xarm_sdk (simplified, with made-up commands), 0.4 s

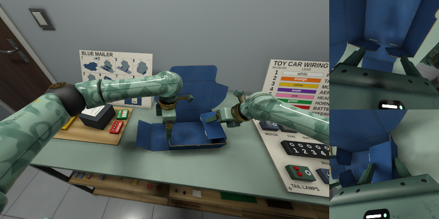R 551 -164 879, 33 42 -84, 33 -89 -31, 58. L 489 45 893, -1 0 -100, -98 -21 1, 100. Base. Head 8 46. Camera 168 11 1320, 69 10 -72, 14 -99 0
right.set_servo_cartesian([551.3, -163.6, 879.3, -159.5, -25.8, 11.1])
right.set_gripper_position(449)
left.set_servo_cartesian([489.1, 44.8, 892.9, 179.7, -0.1, -78.0])
left.set_gripper_position(773)
base.move(0.0, 0.0, 0.0)
head.move(8.2, 45.7)

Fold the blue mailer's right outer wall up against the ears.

right.set_servo_cartesian([551.3, -163.6, 878.6, -159.6, -25.8, 11.2])
left.set_servo_cartesian([488.1, 45.1, 883.2, 179.8, -0.1, -78.3])
left.set_gripper_position(627)
base.move(-0.1, 0.0, 0.0)
